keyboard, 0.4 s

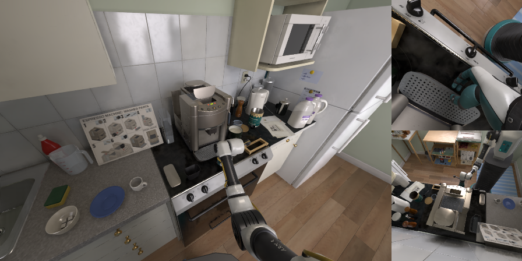R 147 624 560, -37 50 78, 24 87 -44, 15, tips 15 32 124, 23 62 126, 6 62 126, -10 40 66, -21 39 59. Base. Camera 1576, -1 60 80, 100 1 0

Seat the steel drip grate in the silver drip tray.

> d1 r6 w3
